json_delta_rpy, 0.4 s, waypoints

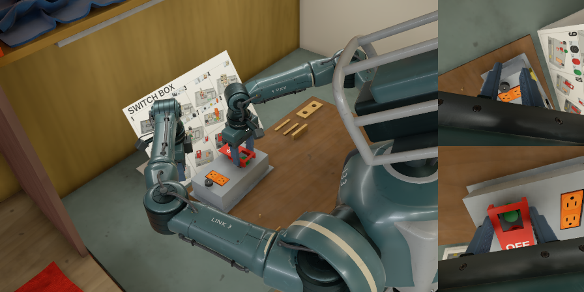R 532 -59 102, 0 0 -100, -8 100 0, 53. L 584 130 142, 0 0 -100, 79 -61 0, 29. Base. Camera -182 577 957, 61 -47 -64, -68 -72 -12

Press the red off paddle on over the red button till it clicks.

{"right": {"position": {"x": -0.3, "y": 0.3, "z": -15.5}, "grip": 0.39}, "base": {"forward": -0.1, "left": 0.1, "turn_left": 0.0}}
